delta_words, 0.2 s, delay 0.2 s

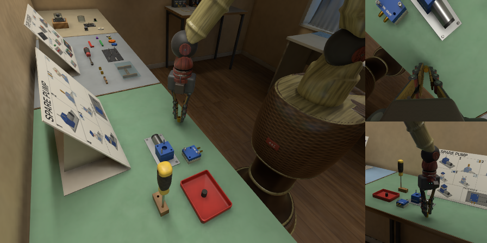R 18 489 602, 0 100 0, -98 0 18, 14. Camera 533, 4 66 75, 100 -6 0

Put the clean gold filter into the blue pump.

R left 15 up 51 near 52 tipnear 2 tipleft 11 close 3
